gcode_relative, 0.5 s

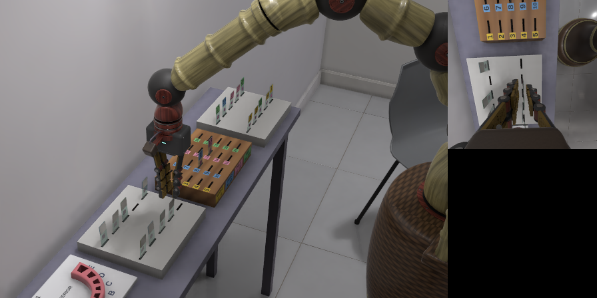R 584 375 124, 0 -1 -100, -95 -30 0, 16. Base. Camera -285 1226 1083, 53 -63 -57, -76 -65 3

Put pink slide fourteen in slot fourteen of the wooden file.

G91 G1 X-0.1 Y0.6 Z-6.9
